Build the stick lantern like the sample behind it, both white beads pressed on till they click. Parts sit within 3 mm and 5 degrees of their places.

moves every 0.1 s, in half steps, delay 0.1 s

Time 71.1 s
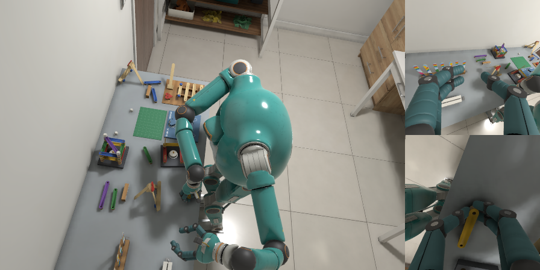C554 R535852406500600500410500457004t500489644i512509646m488509646e520792480 L518765330427554541540485591030t500524646i512477647m488477647e605788329

R496460505500502500500
R487428519496512501500
R476406536490526502500
R464410557475546510500
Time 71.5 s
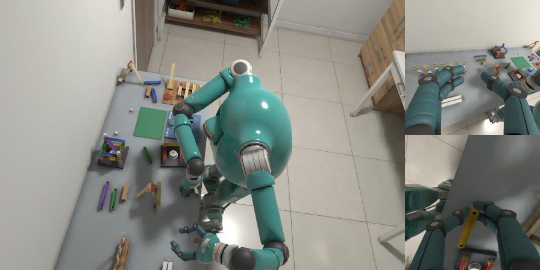C554 R532839410499600496406497466004t500489644i512509646m488509646e515788485 L518765330427554541540485591030t500524646i512477647m488477647e605788329

R454426571463564514500
R449442580461578510500e465518615
R447450581468584503500e475506603
R446454579485588493500e470462579
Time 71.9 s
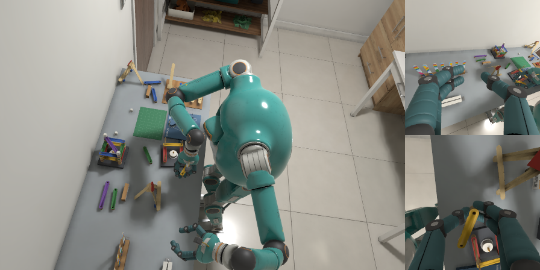C554 R521825426483595474403489522004t500489644i512509646m488509646e506790509 L518765331427554541540485591030t500524646i512477647m488477647e605788329

R443456579503588481500e469430556
R440460578519584472500e471404539
R439466577530580467500e477392530
R445484568528564473500e487418526
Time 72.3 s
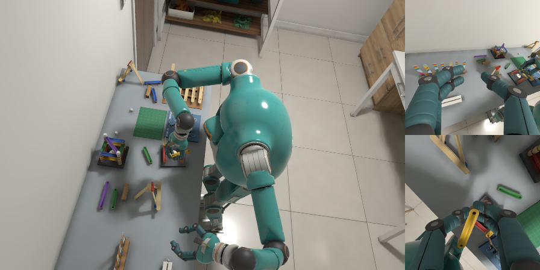C554 R508817444490599495433497574004t500489644i512509646m488509646e500772519 L518765330427554541540485591030t500524646i512477647m488477647e605788329

R455506558519548482500e495452528
R472524537510530490500e499482520
R486528515505516497500
R498524504
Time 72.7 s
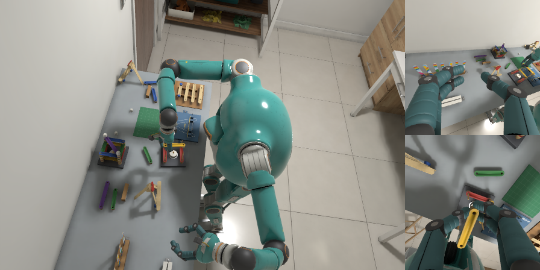C554 R502820452500600506453494588004t500489644i512509646m488509646e500766524 L518765331427554541540485591030t500524646i512477647m488477647e606788329

hold
hold
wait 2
R500500497
R502504496501500502500
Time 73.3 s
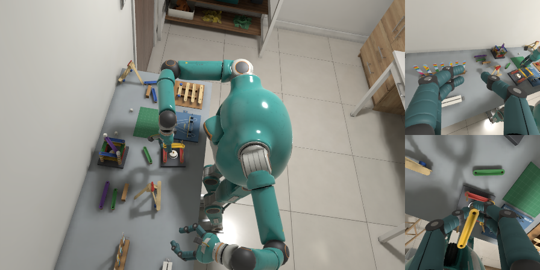C554 R502821452500600507454494588004t500489644i512509646m488509646e500767523 L518765330427554541540485591030t500524646i512477647m488477647e606788329

R504506495
R505506494501502502500
R503506493
R503506493501500502500
